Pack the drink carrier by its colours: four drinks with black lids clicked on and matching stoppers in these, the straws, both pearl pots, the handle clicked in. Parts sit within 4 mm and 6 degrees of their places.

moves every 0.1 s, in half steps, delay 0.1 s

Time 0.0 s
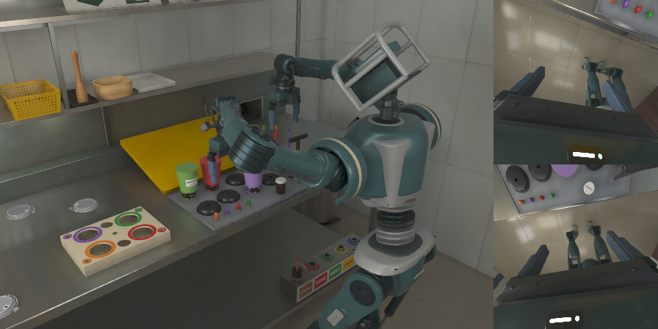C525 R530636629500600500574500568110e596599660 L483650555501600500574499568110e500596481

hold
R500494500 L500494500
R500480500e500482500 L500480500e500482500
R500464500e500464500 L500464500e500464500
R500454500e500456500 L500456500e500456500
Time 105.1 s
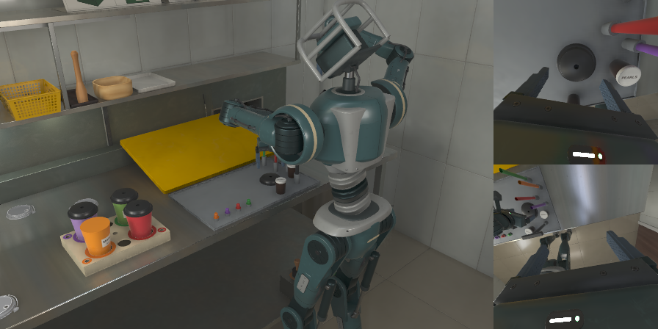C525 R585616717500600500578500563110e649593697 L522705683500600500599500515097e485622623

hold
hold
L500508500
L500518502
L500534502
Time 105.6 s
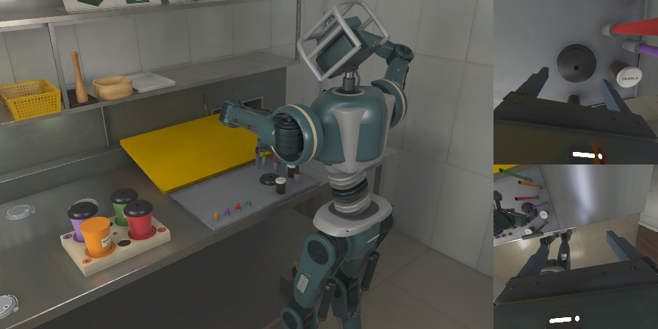C525 R585616717500600500578500563110e650593697 L522706683500600500599500515097e485623623

L500548502500500498500
L502550502
L500542502500502500496
L500530502
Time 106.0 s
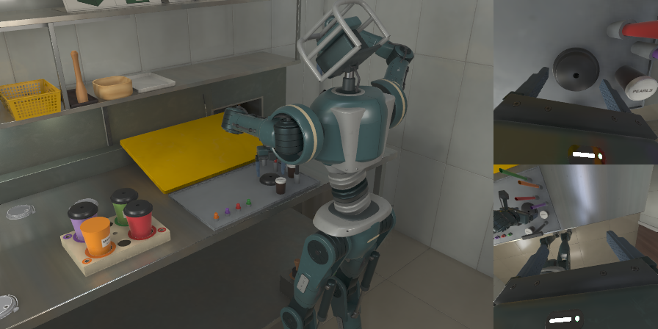C525 R585616717500600500578500563110e650593697 L522716684501600500599500515097e486629624

L500518500500500500496e508504503
L500508500500500500496
hold
L500500500500500500496
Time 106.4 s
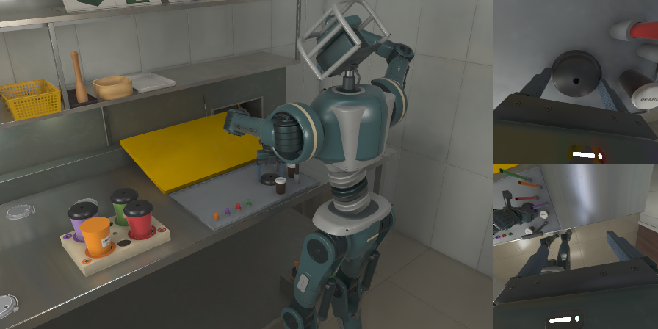C525 R585616717500600500578500563110e650592697 L522719684500600500599500514089e488631625

hold
L500500500500498500496
hold
L500500500500500500496
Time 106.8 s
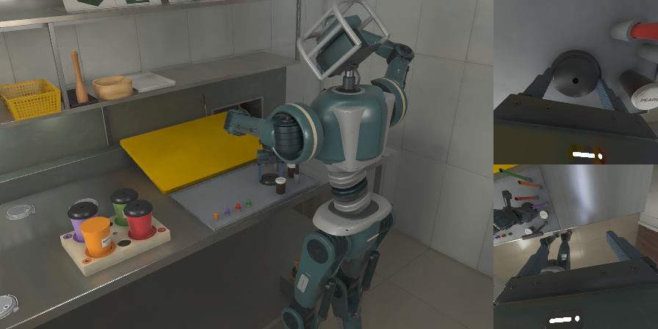C525 R585616717500600500578500563110e650592697 L522719684500600500599500515083e488631625

hold
L500500500500500500496
L500498500500500500505
L500490500
L498480498
L493466491
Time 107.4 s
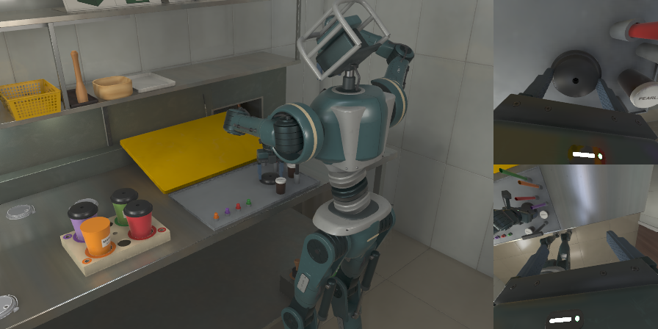C525 R585616717500600500578500563110e650592697 L522717684500600500599500515082e488631625

L479456482
L460452467
L443450452
L432452441e430452441
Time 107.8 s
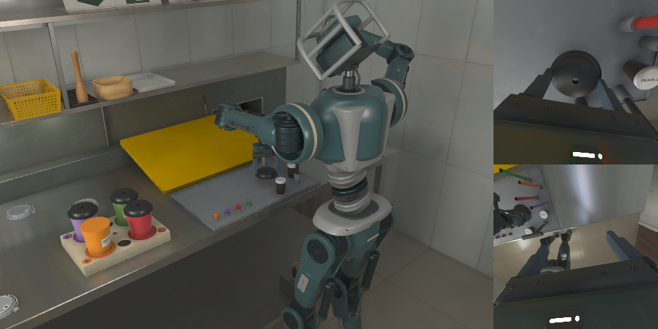C525 R585616717500600500578500563110e650592697 L516708679500600500599500515082e481624620

L426456436e435458433
L425460434e437464423
L421464432e444466420
L421470432e450474416
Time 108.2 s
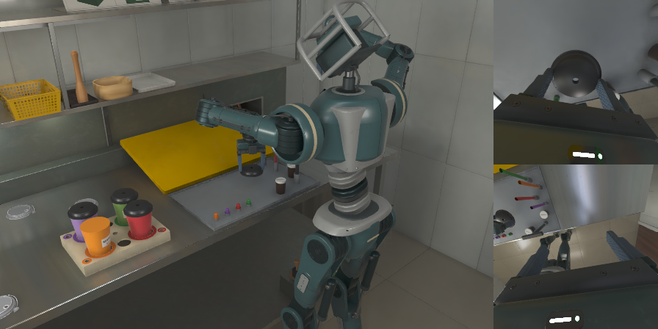C525 R585616717500600500578500563110e650593697 L499698664500600500599500515082e466615605

L423472432e458480417
L423472432e464478413
L421472432
L421474432
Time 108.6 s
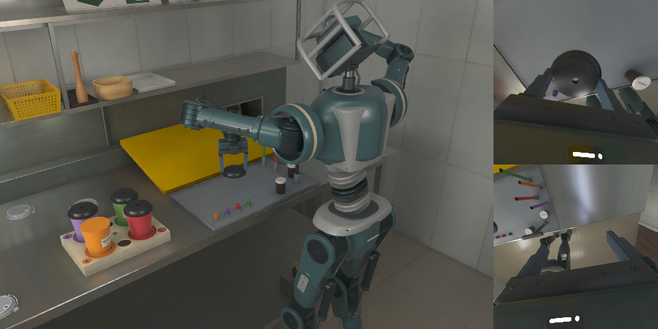C525 R585616717500600500578500563110e650593697 L481692649500600500599500515082e456610586

L419476430
L421476432
L421476432e494494413
L421478432e500494418
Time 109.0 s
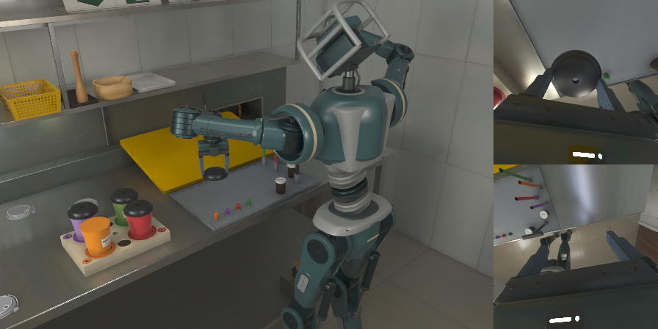C525 R585616717500600500578500563110e650593697 L463686634500600500599500515082e452609565

L419480430e504502420
L419480432e507504430
L417480432
L419482430
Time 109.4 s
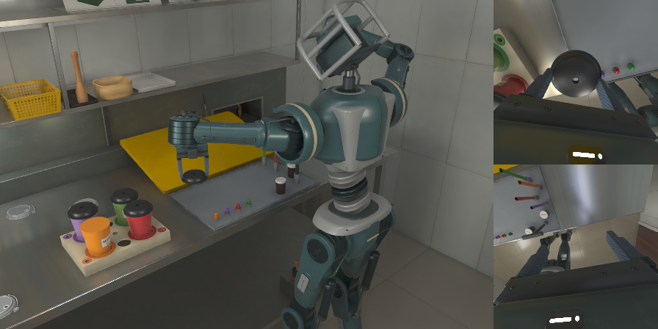C525 R585616717500600500578500563110e650592697 L445681619500600499599500515082e452609547

L421482432
L421484434
L423486434
L434488445
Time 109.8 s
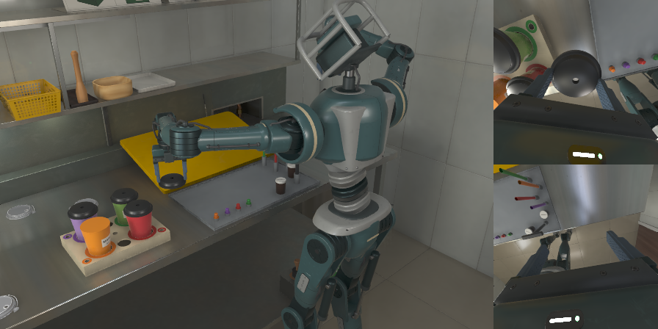C525 R585616717500600500578500563110e650592697 L427677603500600499599500515082e455611535

L449492456
L466496469
L477498480
hold
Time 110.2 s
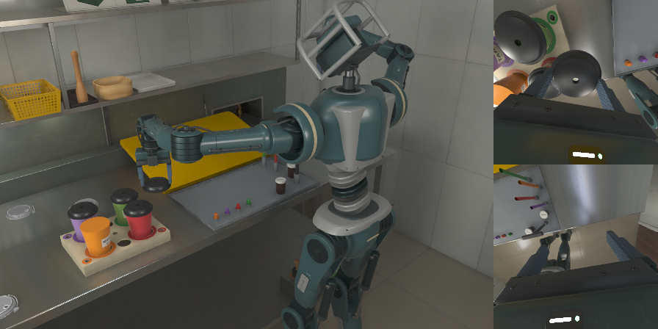C525 R585616717500600500578500563110e650592697 L417676594500600499599500515082e456613531

hold
hold
L500500500
hold
B500503500
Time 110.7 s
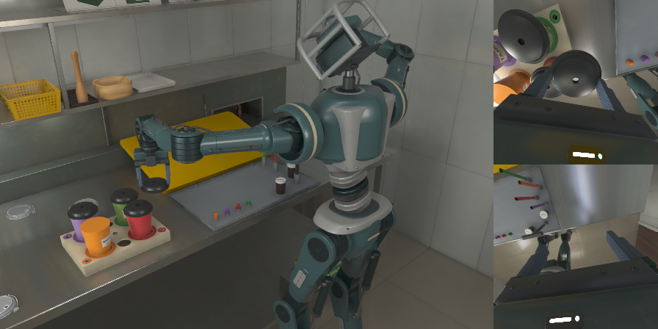C525 R585616717500600500578500563110e650592697 L416676594500600498599500515082e457613531

B499507500
B498512499
B498517499
B498521499
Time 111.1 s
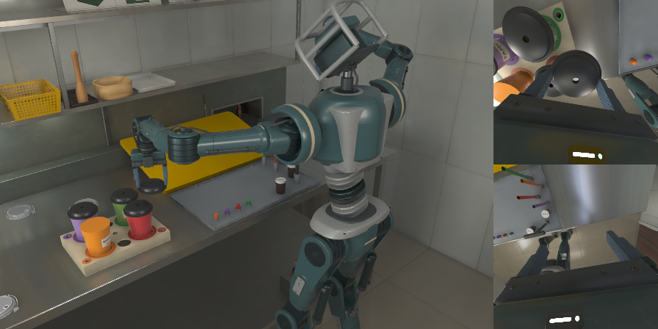C525 R582616714500600500578500563110e648592695 L414676591500600498599501515082e455613529

B497525499
B496529499
B496531499
B496533499
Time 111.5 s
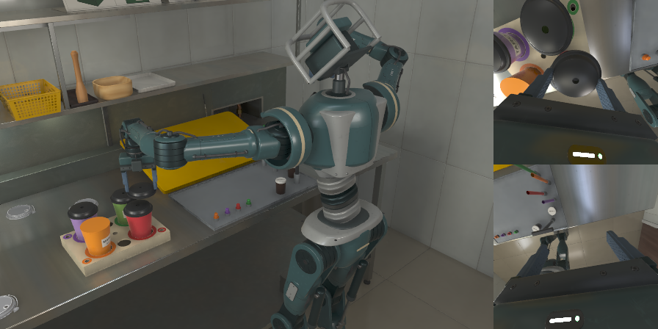C525 R575616706500600500578500562110e641592687 L405676583500600498599501515082e447613521

B496535499
B495536498
B495536498
B496535499
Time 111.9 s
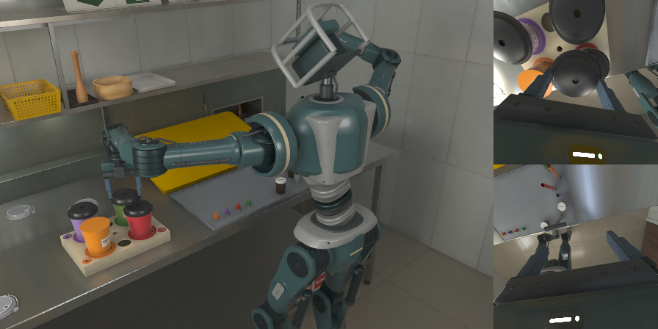C525 R564616694500600500578500562110e630592676 L394676573500600498599500514082e436613511

B496534499
B496533499
B496530499
B497527499
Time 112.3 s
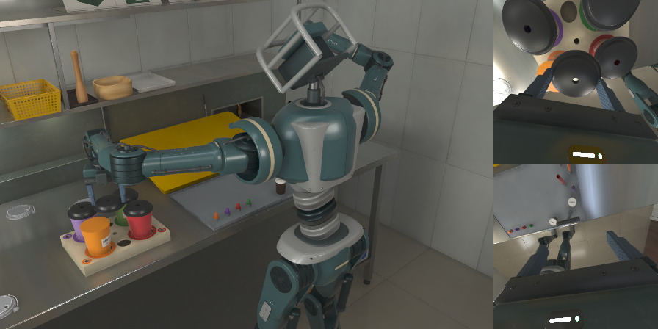C525 R554616683500600500579500562110e620592664 L384676563500600498599500514082e424613500

B497524499
B497520499
B498515499
B499510499
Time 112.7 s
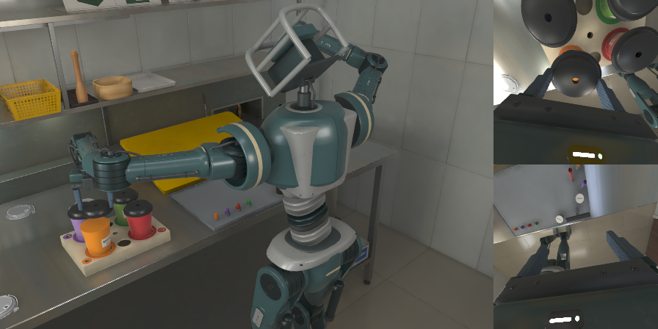C525 R547616676500600500579500562110e612592656 L376676556500600499599500514082e417613493

B500505500
hold
hold
hold
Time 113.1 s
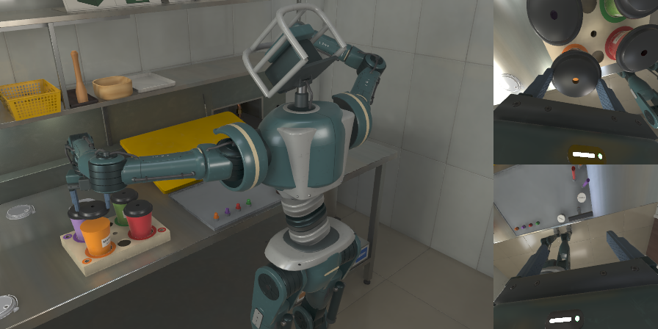C525 R545616675500600500579500562110e610592654 L375676555500600498599500514082e414613491

hold
hold
L500502496
L501502490
L499502488
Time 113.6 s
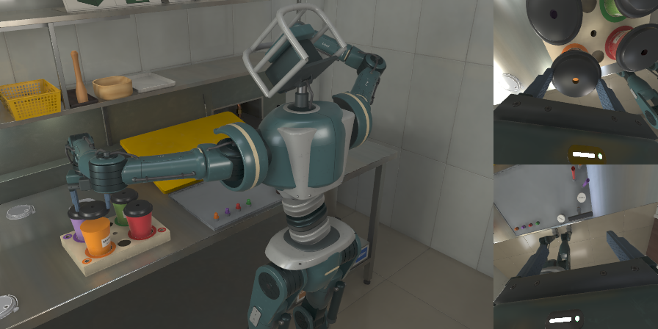C525 R546616675500600500579500562110e610592654 L375676554500600498599501514082e415613491

L499502490
L500502494
L500502498
hold
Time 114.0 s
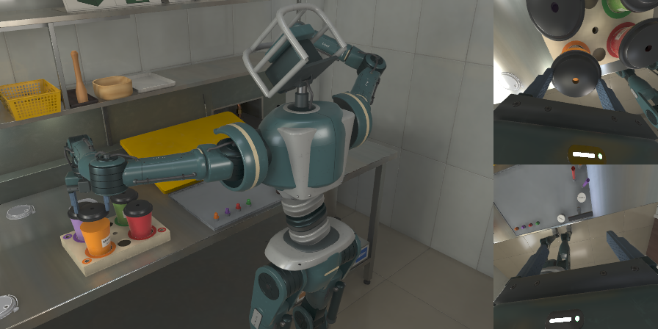C525 R546616675500600500579500562110e610592654 L375676552500600498599501514082e415613489

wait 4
L500506500
L500516500
L498528500
L498536500502500502500
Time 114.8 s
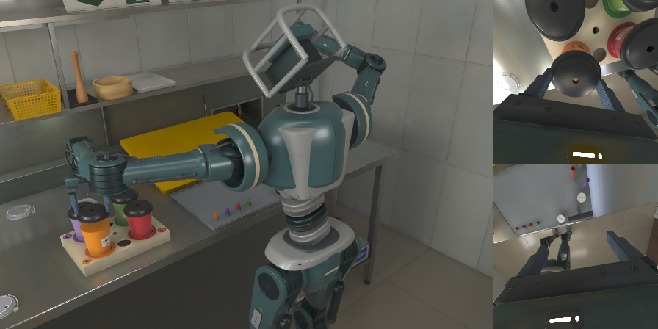C525 R546616675500600500579500562110e610592654 L375678552500600498599500514082e415614489

L500534500
L500526500
L500520500
L500518500
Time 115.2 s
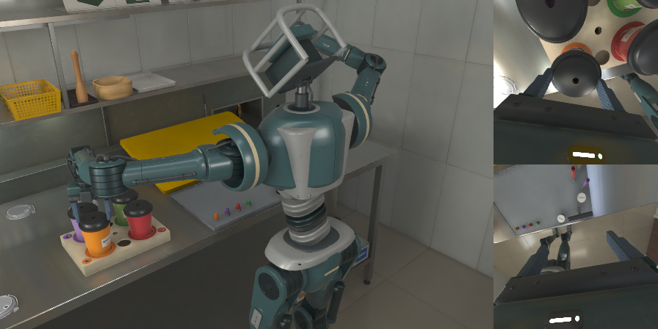C525 R546616675500600500579500562110e610592654 L375685552499600499599501514082e415615490

L500516500
L498516500
L498522500
L498528498
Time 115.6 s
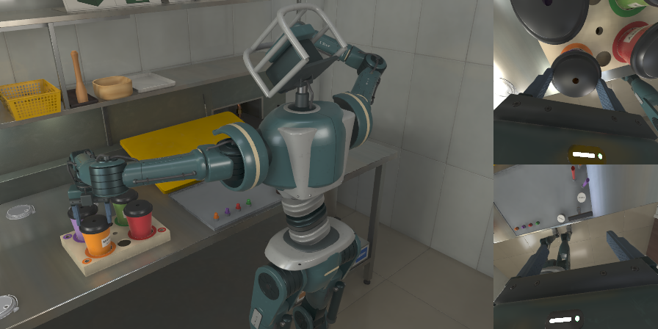C525 R546616675500600500579500562110e610592654 L375688552499600499599501514082e415615490

L498532498
L498534498
L498534498
hold
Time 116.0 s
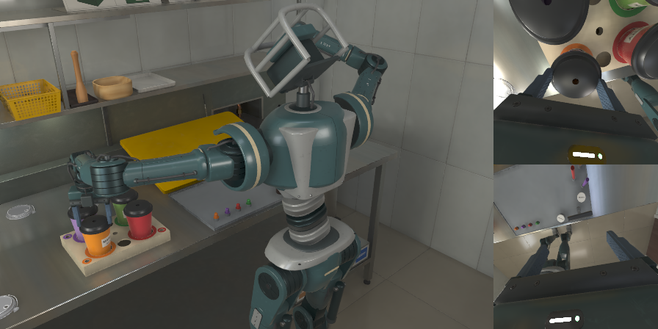C525 R546616675500600500579500562110e610592654 L375688552499600500599501514082e414616491

L498528498
L498522498
L498510498
L498500498
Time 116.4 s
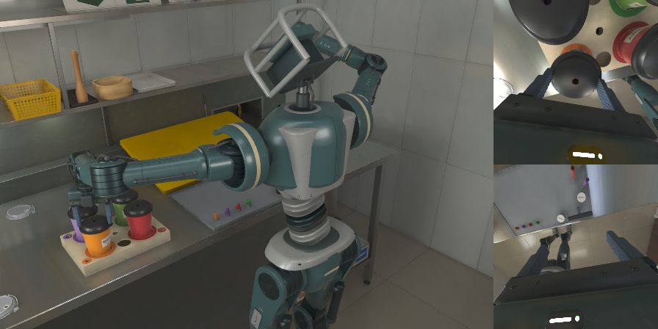C525 R546616675500600500579500562110e610593654 L375688552499600500599501514082e415616491

L498492500
L500486500
L500486500
hold
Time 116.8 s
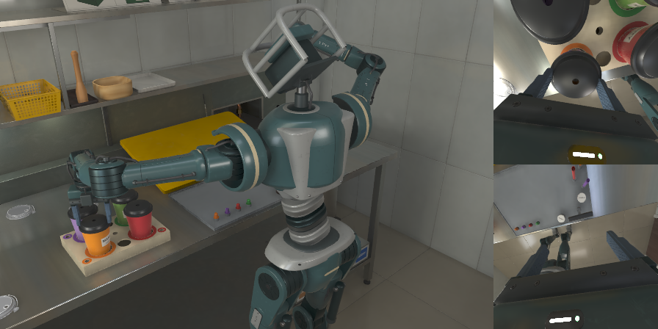C525 R545616675500600500579500562110e610593654 L375687552499600499599501514082e415616490

hold
hold
L500500502
L502504502
L502506500
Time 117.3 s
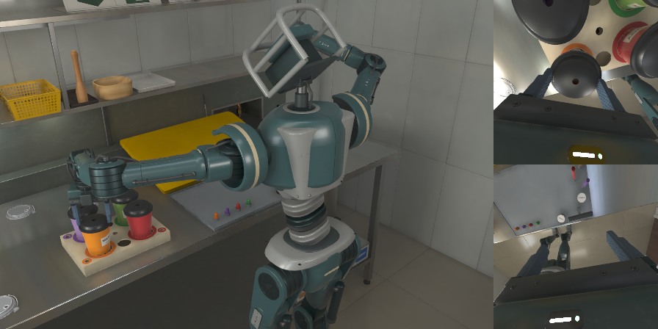C525 R545616675500600500579500562110e610592654 L375687552499600499599501514082e415616490

L502506500500500500510
L502502500500500500509
L502502500
hold
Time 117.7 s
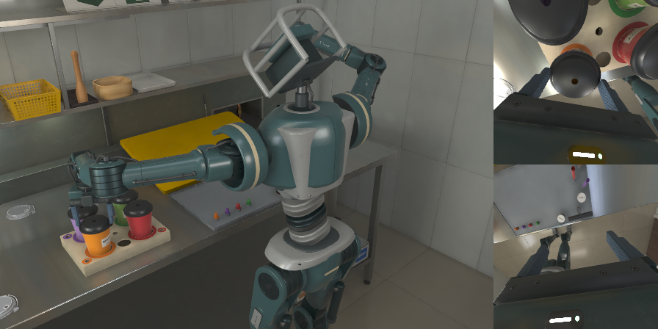C525 R546616675500600500579500562110e610592654 L375688553499600499599501513091e415616490

hold
L500494500
L500482500
L504470500
L510466505
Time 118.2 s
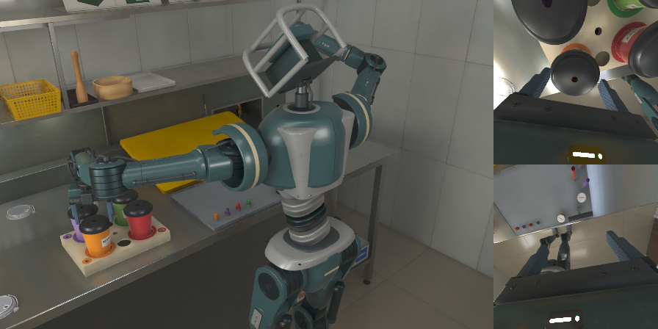C525 R546616675500600500579500562110e610592654 L375686553499600499599501514091e415616490

L525466516
L544472529500500500496e500488504
L565480543e497484510
L580486552500500498496
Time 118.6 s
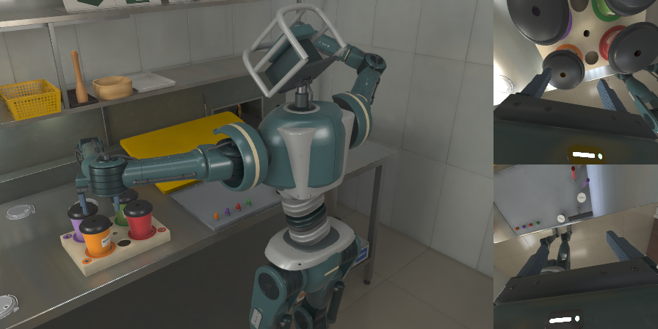C525 R546616675500600500579500562110e610592654 L383679557499600500599502514087e415614489

L590492557
L592500557498500500496
L592504557
L590506559500500498496
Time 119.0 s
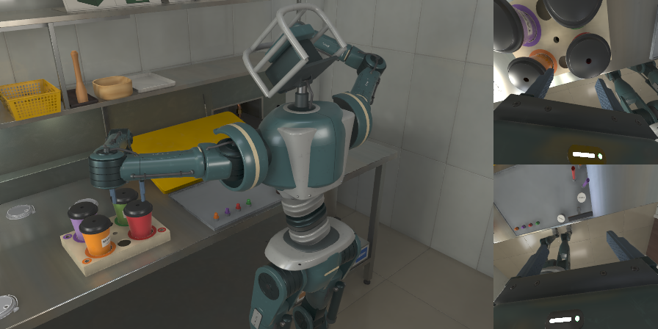C525 R546616675500600500579500562110e610592654 L403678570498600499599502514079e413612495

L590508559e488486559
L592512559502500498496e489484565
L590512557
L590514557500498500496
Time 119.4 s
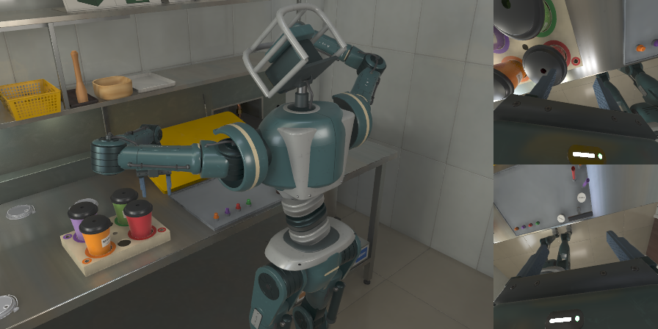C525 R546616675500600500579500562110e610592654 L423680583499600500599501514071e410609508

L588516559
L588518559500500498496e505498593
L588520557e513496595
L590522557502500500496
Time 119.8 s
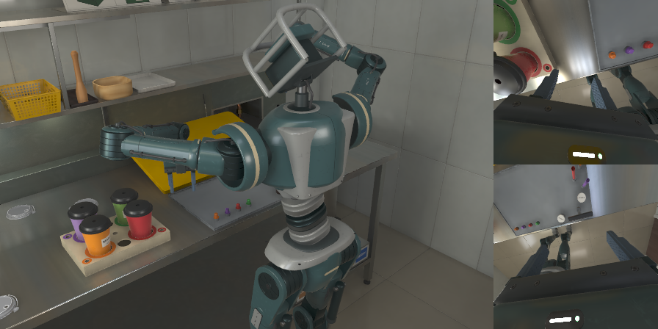C525 R546616675500600500579500562110e610592654 L443683596500600499599501514063e410608528

L588522557
L588524559500500500496
L588526559
L588528557502500498496e548516590
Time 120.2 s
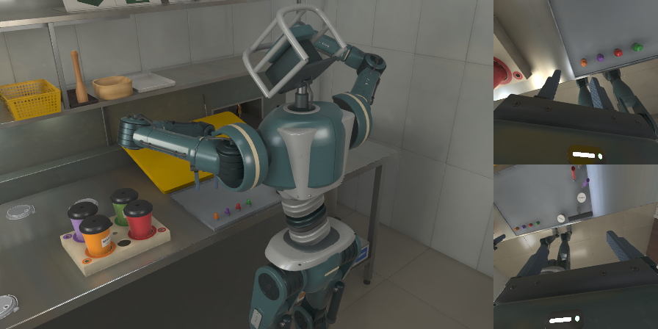C525 R546616675500600500579500562110e610593654 L463689608499600499599501514055e416610550

L584530554502500498500
L584532554500500500496
L584534554
L578534552502500500496
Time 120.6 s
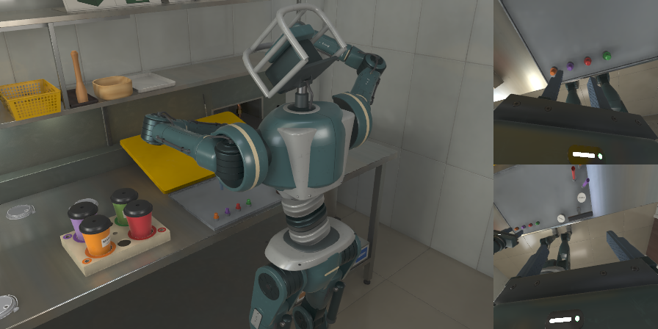C525 R546616675500600500579500562110e610593654 L483696621500600499599501515047e428615570

L567532545e558524550
L554528536502500498496e549520538
L534520523e534514525
L519512513500500500497
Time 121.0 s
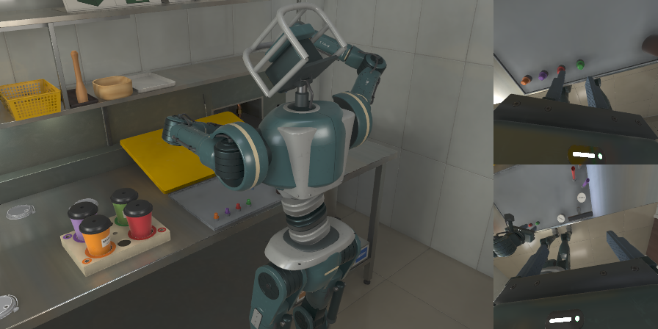C525 R546616675500600500579500562110e610592654 L497702630500600500599500515039e442621582

L508504507
hold
L500500500
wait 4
L500508500
